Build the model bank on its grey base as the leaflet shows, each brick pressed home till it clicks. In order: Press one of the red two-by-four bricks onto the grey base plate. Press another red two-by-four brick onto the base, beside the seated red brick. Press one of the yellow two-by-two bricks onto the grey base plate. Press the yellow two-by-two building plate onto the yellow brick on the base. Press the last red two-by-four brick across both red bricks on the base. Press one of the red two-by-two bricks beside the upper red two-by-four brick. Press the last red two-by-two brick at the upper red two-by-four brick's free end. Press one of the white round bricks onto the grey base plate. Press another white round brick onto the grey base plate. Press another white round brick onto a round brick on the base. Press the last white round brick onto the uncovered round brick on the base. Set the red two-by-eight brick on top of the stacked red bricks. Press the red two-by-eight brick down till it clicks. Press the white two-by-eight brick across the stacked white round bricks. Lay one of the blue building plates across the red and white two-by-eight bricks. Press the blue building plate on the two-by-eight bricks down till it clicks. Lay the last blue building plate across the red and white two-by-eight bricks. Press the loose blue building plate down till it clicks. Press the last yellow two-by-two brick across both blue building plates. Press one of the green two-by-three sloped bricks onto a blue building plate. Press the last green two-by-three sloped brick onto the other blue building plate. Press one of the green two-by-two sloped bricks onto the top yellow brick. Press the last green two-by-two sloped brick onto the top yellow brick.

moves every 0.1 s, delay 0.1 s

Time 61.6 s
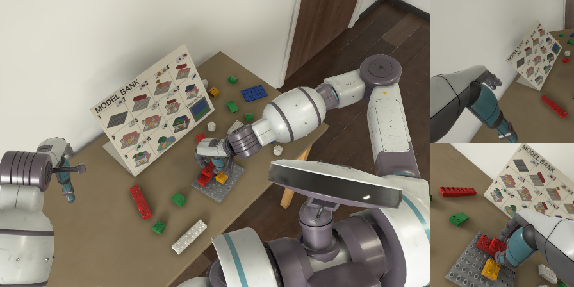C557 R495797421500600500415500553025t522535653i530581654m506580654e623719452 L402727377500600500527500404119t522514652i530370654m506370654e408713244

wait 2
R500504500
R500506500
R500508500
R500510500
R500512500
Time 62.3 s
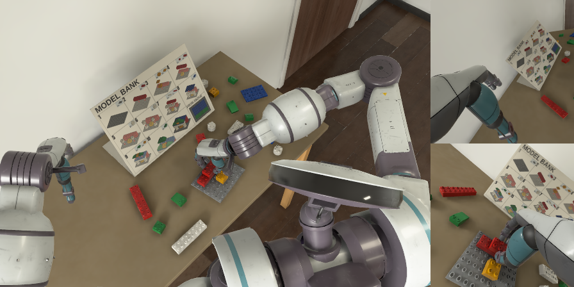C557 R495797421500600500416500553025t521535653i530581654m506580654e623720452 L402727376500600500527500404119t522514652i530370654m506370654e408713244

R500514500
hold
hold
hold
R500506500t501514497i500492498m500495499
R500502500t500501500i500499500m500499500
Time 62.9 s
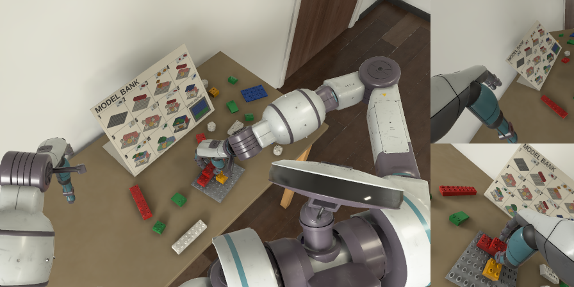C557 R495798421500600501416500554026t521534653i530581654m506580654e623721452 L402727376500600500527500404119t522514652i530370654m506370654e408713244

R500501500t500499500i500501500m500501500
Re500497500
Rt500500499i500501500m500501500
Ri500501500m500501500
Rt500498500i500502500m500503500
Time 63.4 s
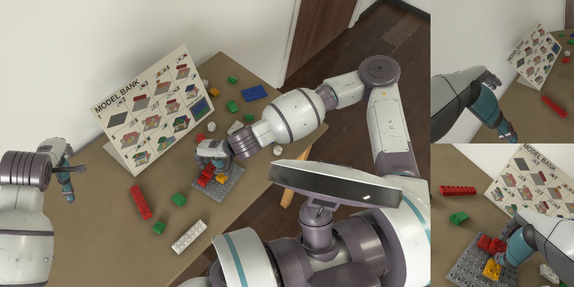C557 R495798421500600500415500553030t521532653i530583654m506582654e623720452 L402727376500600500527500404119t522514652i530370654m506370654e408713244

R500497500
R500489500t500497501m500501500
R503480502500501500500t500498500i500499500
R509473505500502500500i500499500m500501500e511482497
R521474512500505500500t500497500i500504500m500505500e527481496
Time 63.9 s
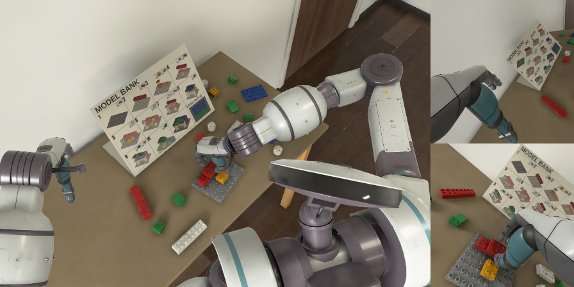C557 R497792422500600500416500555034t521530653i530583654m506584654e625716451 L402727377500600500527500404119t522514652i530370654m506370654e408713244

R537481522500508500500t500496500i500506500m500506500e541486492
R549489529500511500500e556493490
R555494532500512500500e559497486
R556497532500513500500e559499483
R555496533500513500500e559501480
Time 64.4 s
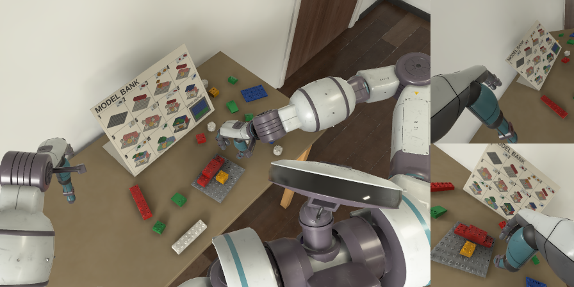C557 R520785436499600500427499569043t521526653i530589654m506590654e651712445 L402727377500600500527500404119t522514652i530370654m506370654e408713244

R556501531500512499500e557505478
R556502532500512499500e555503475
R556502533500513499500e552502473
R556504532500513499500e548506472
R555507531500512499500e546508471
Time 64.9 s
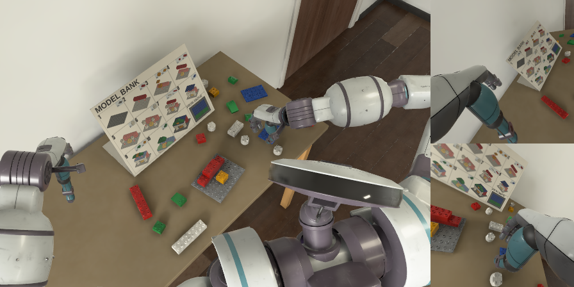C557 R548786451500600500444500583044t521526653i530589654m506590654e679715432 L402727377500600500527500404119t522514652i530370654m506370654e408712243

R554507532500512499500e544508470
R555507533500513500500e539508469
R555510532500513500500e537510469
R554511531501512499500e532509471
R551510530501512499500e526508474
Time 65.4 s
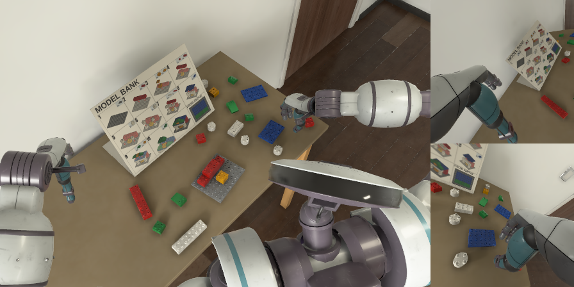C557 R576790467500600500463500593044t521526653i530589654m506590654e698719416 L402727377500600500527500404119t522514652i530370654m506370654e408713243

R546511527500511499500e523507477
R539510522500509500500e518506480
R529511516500506500500
R518509511501504500500
R509509505
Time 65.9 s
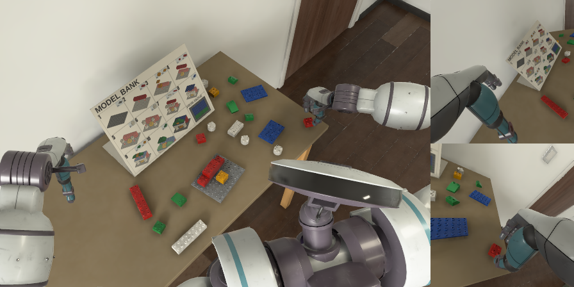C557 R594796477499600500476500597044t521526653i530589654m506590654e707722407 L402727376500600500527500404119t522514652i530370654m506370654e408713244

R503504502501501499500
hold
R499500500
hold
hold
hold
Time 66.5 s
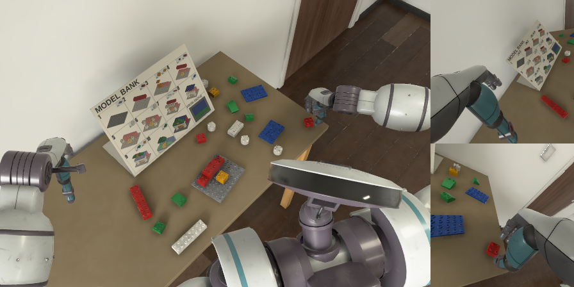C557 R594797478500600501477500597044t521526653i530589654m506590654e707723407 L402727377500600500527500404119t522514652i530370654m506370654e408713244

R500499500
hold
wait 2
R496504499
R492509497499501500500
R490515497
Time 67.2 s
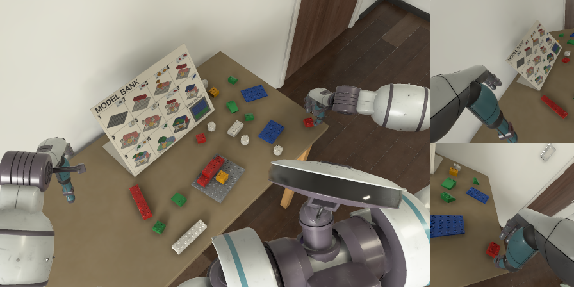C557 R593798477500600500477500597044t521526653i530589654m506590654e706723408 L402727376500600500527500404119t522514652i530370654m506370654e408713244

R492517498t500502500m500499500
R496514499t500505500i500497500m500495500
R499509499t500508500i500493500m500492500
Rt500510500i500490500m500490500
R500501500t500508500i500491500m500496500
